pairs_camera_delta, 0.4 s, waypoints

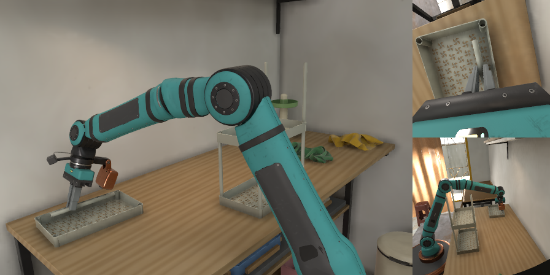R -416 209 1104, -22 98 2, -67 -17 72, 11. Base. Camera 518, -4 -96 -26

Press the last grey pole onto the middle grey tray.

position x=+105 y=-105 z=-13 rotation rx=+12.0 ry=+3.8 rz=-13.4 grip=-11 | base forward=+0 left=+0 turn_left=+0.0
